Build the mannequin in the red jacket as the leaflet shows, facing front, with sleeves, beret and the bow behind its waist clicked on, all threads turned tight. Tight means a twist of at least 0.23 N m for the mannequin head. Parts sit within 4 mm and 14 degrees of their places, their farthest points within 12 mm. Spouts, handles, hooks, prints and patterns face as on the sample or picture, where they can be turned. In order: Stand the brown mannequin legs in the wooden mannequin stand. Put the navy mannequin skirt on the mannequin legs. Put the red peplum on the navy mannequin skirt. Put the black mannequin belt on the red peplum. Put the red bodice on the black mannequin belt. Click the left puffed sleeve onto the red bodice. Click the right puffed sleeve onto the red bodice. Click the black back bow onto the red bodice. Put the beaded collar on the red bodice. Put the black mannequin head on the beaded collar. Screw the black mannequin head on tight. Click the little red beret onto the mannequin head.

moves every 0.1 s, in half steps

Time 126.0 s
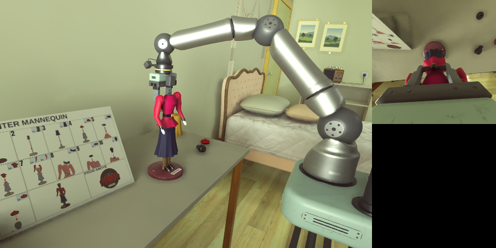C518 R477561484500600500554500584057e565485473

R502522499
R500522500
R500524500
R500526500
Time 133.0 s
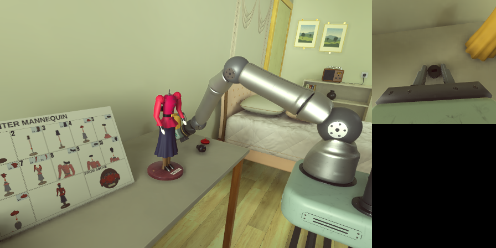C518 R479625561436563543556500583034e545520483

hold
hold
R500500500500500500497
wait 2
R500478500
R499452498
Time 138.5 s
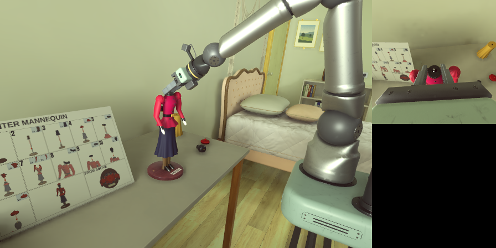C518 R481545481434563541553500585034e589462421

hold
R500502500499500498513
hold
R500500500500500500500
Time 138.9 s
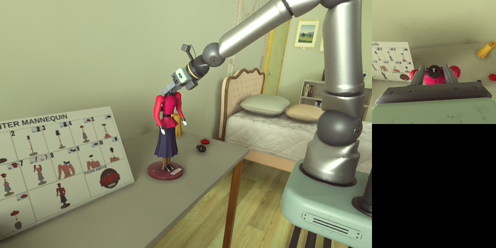C518 R481545481434563541553500585047e589462421

hold
hold
hold
R515484489
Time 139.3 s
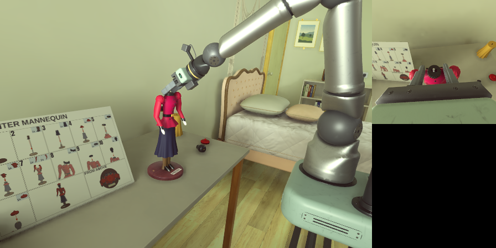C518 R482545481434563541553500585047e590462421

R531472482
R544476484500502500500
R544490493500506500500
R546494497501506502500
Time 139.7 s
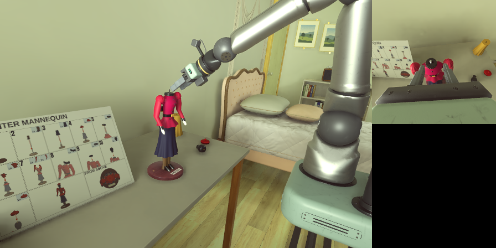C518 R491541478435563542555500584047e599460418

R549520514501510502500
R553558537501516502500
R554580552504520503500
R555582556504520503500e420534447
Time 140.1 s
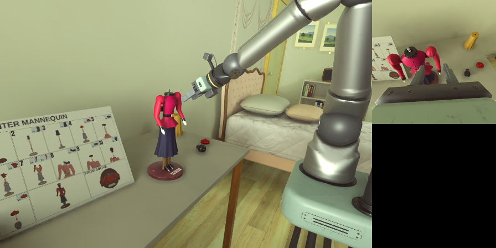C518 R503553486439561551564500577047e594463408

R555582556503520501500e414538466
R555582557503522501500e407544474
R554582552503520501500e401552482
R555582554501520502500e396560494
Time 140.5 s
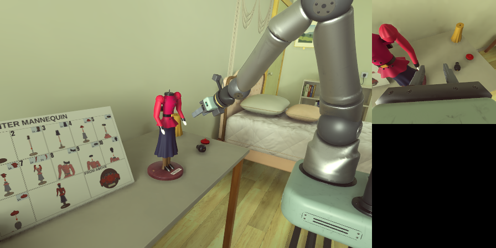C518 R515571498447559561575499566047e574473402

R555584554502520503500e393568505
R554584555504520503500
R548582558503520501500
R545582560501518502500
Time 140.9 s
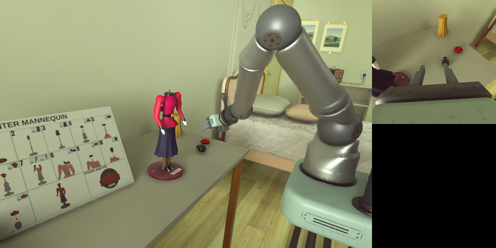C518 R525587509455557568583500555047e550490405

R534582566501516502500
R523582570503514501500
R502574570503510501500
R482564570500504500500
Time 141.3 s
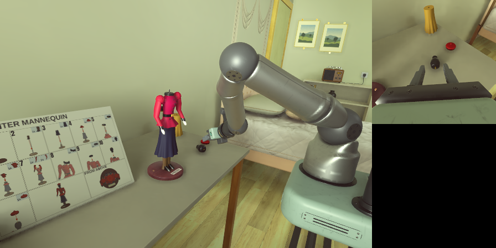C518 R529607526462556574589500546047e532511417

R477546557
R481530540
R490514519500500500500
R495504507
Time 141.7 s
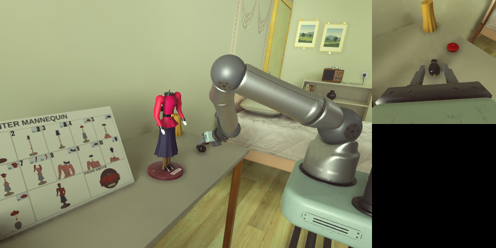C518 R526613534462556573589500546047e528519426

R500500500
hold
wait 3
R495518507500500500509
R492536514500502500500
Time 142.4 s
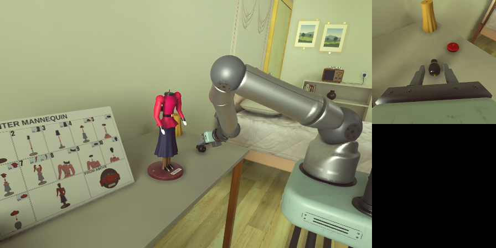C518 R525614534462556574589500546055e527521427

R489542518
R493538516e489534518
R493532513e493526520
R494524510e494520515
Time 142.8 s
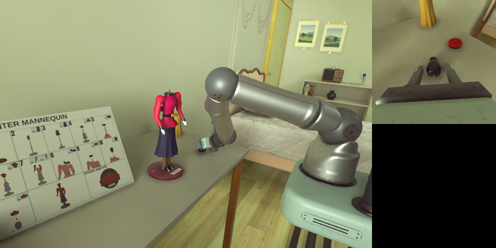C518 R523622538463556574589500545056e525528430

Re497514506
R499504503
hold
hold
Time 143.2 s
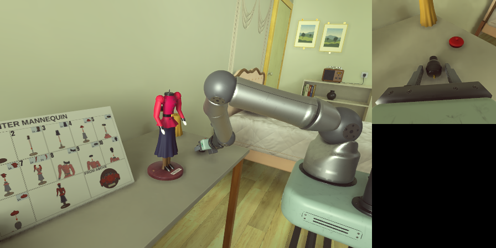C518 R523624538462556574589500545056e524530431

R500500500500500500483
hold
hold
hold
R500498500500500500497
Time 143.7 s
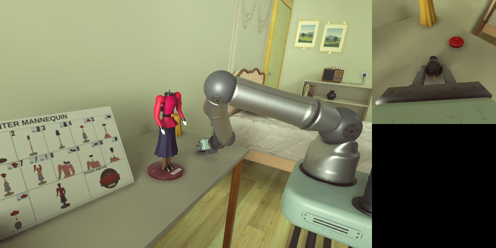C518 R523624538462556574589500545040e524530431

hold
R500500500
hold
hold
R500476500500500500496
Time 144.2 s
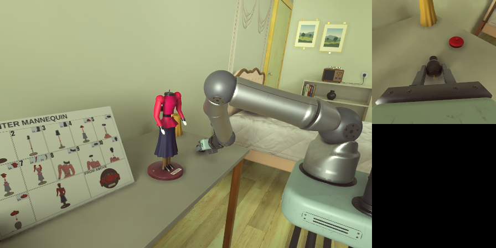C518 R523624538463556574589500545040e524530431

R501452497498502501500
R500436488492508502500
R499428478487514505500
R500428468480520509500
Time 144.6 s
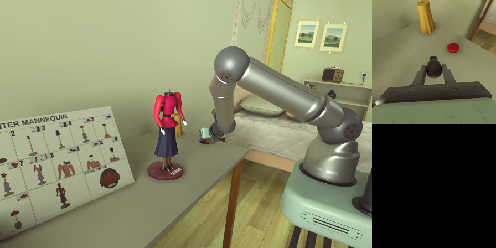C518 R523609535466560572592506538040e530513429

R501436461474524510500
R498440460474524510500
R497438458474524510500
R499438457474526510500
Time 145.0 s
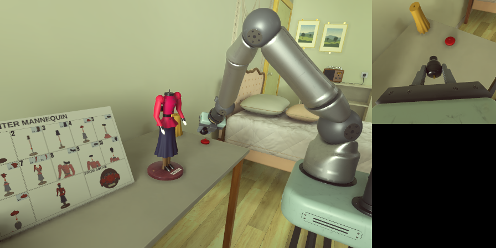C518 R523595526474572565597519518040e547488429

R499438457474526510500
R496438456474526510500
R497438458472526511500
R496438456474524510500
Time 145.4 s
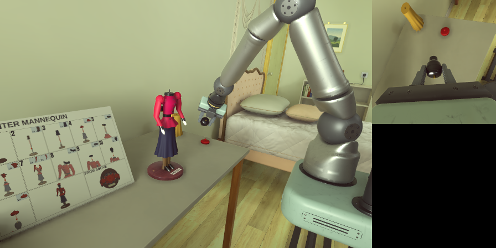C518 R522581516479582554596529493040e567471430

R495438459474526510500
R492440457474526510500e564470501
R490442457474526510500e555476499
R485442458474524510500e548482503
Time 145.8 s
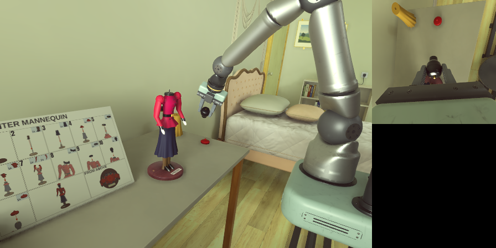C518 R520568507482590541589532469040e582464431

R483442461472524511500e541486504
R478444462474526510500e531490503
R474444462474526510500e523494503
R470446462474524510500
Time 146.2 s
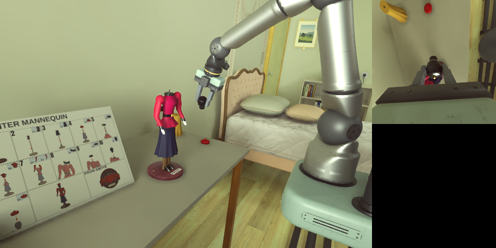C518 R515556498481595525579530446040e590462431

R466448464474524510500
R460450465474526510500
R455452468474526510500
R451454470474524510500
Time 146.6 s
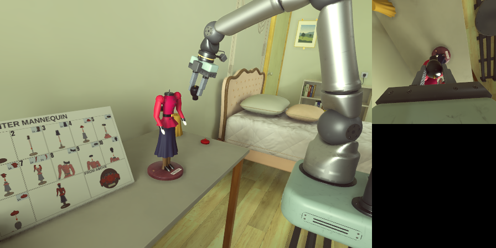C518 R506544491477597510564523427040e589462432

R445454471473524513500
R440456471473526513500
R440456471474526510500
R438456471474524510500
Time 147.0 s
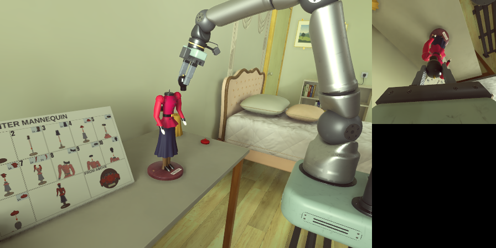C518 R493534484469595496547511412040e583464432

R439458472474524510500
R448468477478522510500
R458484482482518508500
R475504489490510506500
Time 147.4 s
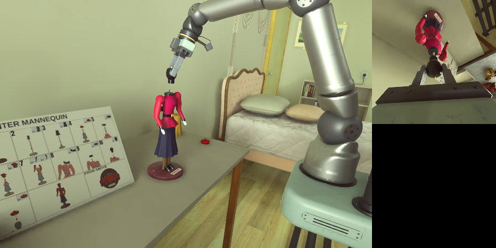C518 R483529480462592486533500405040e577466433

R489522497497504502500e490504494
R500518500
hold
hold
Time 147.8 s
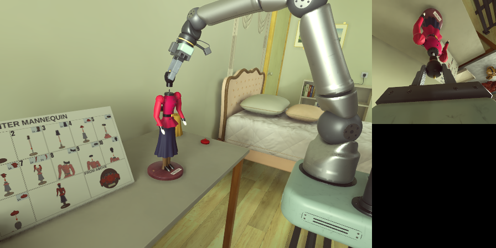C518 R482532479462591486532499405040e576467433

hold
R500504500500500500504
R500508500
R500512500
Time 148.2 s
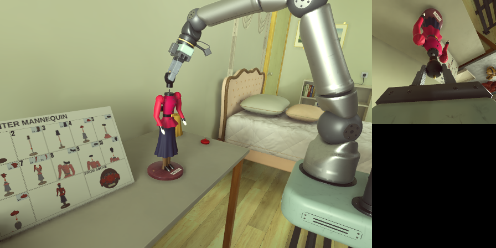C518 R482533479462591486532499405039e576467433

R500512500
R500514500
R500514500
hold
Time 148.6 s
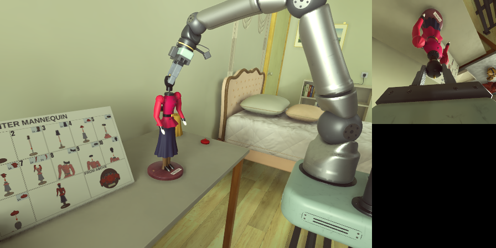C518 R482536480462591486532499405039e575467433

hold
hold
R500506500
R500510500
hold
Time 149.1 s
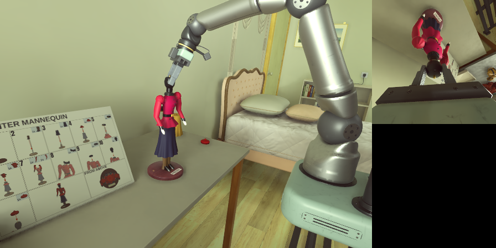C518 R482537479462591486532499405040e575467433

hold
hold
R498502501500516500500
R498502501500532500500
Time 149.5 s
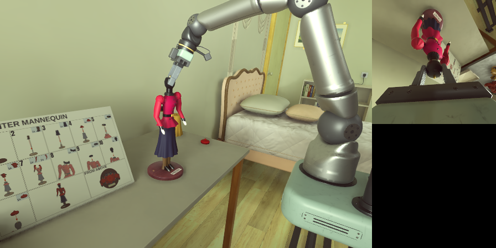C518 R482537479460591490524499403039e576467432

R498502501500538500500
R499502503500538500500
R499502503500538500500
R499502503500538500500e504500475
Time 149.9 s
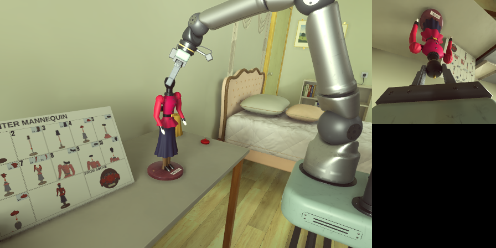C518 R482537480459591500499499400039e578466428

R499502503500538500500
R499502503500538500500
R499502503500538500500
R499502503500538500500
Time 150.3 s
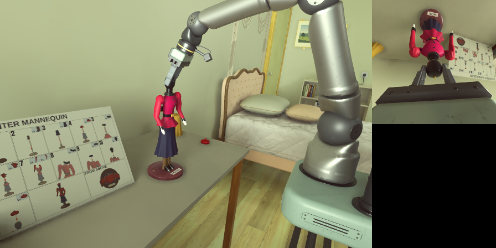C518 R482537480461591513467499406039e578466423

R499502503500538500500
R501502502500538500500e485510465
R501502502500538500500
R501502502500538500500
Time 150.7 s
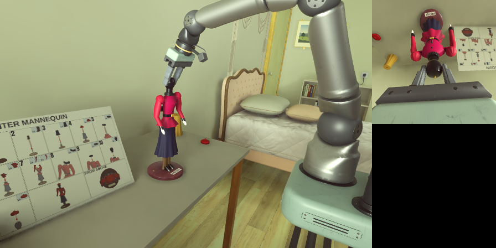C518 R483537480466591522444499417039e576468416

R501502502500538500500
R501502502500538500500
R501502502500538500500
R501502502500538500500
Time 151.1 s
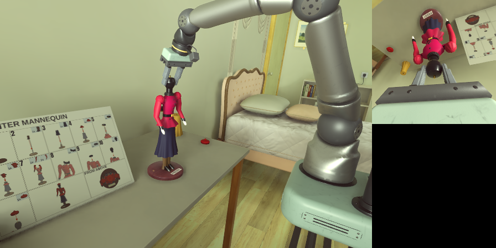C518 R483537481475591532420499439039e571472409

R501502502500538500500
R501502502500538500500e466532468
R500502500500536500500
R500502500500536500500
